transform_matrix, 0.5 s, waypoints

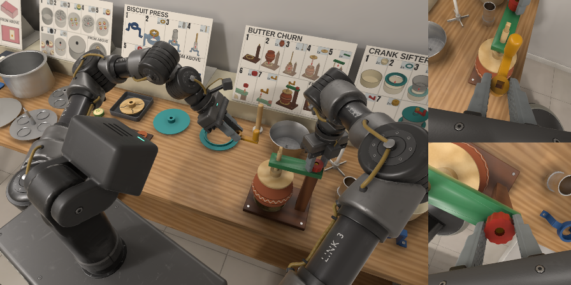R 600 -159 250, 0 -1 -100, 84 -55 0, 37. L 522 62 309, 27 -65 -71, -92 -39 1, 23. Camera 5 -251 931, 54 41 -74, 60 -80 -1
right matrix: 0.546 0.838 -0.003 0.600 0.837 -0.546 -0.006 -0.159 -0.007 0.001 -1.000 0.250; gripper: 0.037
left matrix: 0.283 -0.922 0.265 0.522 -0.651 -0.388 -0.653 0.062 0.704 0.012 -0.710 0.309; gripper: 0.023

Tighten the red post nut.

right matrix: 0.986 -0.169 -0.007 0.600 -0.169 -0.986 0.001 -0.159 -0.007 0.001 -1.000 0.250; gripper: 0.000
left gripper: 0.000
